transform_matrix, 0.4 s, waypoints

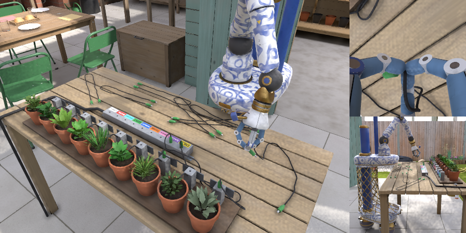R 453 240 104, 33 -4 -94, -87 -40 -29, 0, tips 0 -12 132, 6 2 133, -5 3 134. Base. Camera 1145 457 736, -64 -49 -58, -60 80 -1
matrix: 0.364 -0.870 0.332 0.453 -0.917 -0.398 -0.038 0.240 0.166 -0.290 -0.942 0.104; gripper: 0.000; thumb: 0.000 -0.012 0.132; index: 0.006 0.002 0.133; middle: -0.005 0.003 0.134
base: 0.000 0.000 0.000

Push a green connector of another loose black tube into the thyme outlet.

matrix: 0.701 -0.475 0.533 0.487 -0.526 -0.848 -0.065 0.240 0.483 -0.234 -0.844 0.134; thumb: 0.000 -0.008 0.130; index: -0.003 -0.002 0.126; middle: 0.004 -0.002 0.126
